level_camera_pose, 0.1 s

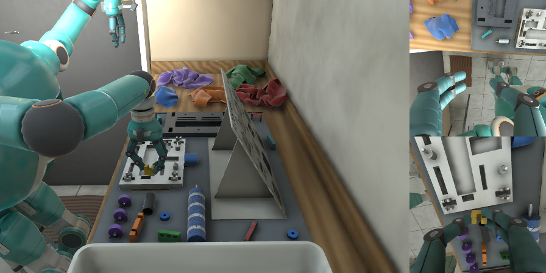R -155 518 764, 1 100 0, 99 -1 -13, 18, tips 0 -18 145, 12 14 146, -12 20 147. L -316 286 1229, 0 100 0, 2 0 -100, 42, tips 0 30 145, 12 -29 146, -12 -29 146. Base. Camera 606, 0 49 87, 100 0 0
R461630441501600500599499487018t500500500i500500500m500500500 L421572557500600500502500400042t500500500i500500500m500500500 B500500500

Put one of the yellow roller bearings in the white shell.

R457631447501600500600499499004t500509497i500498499m500488497
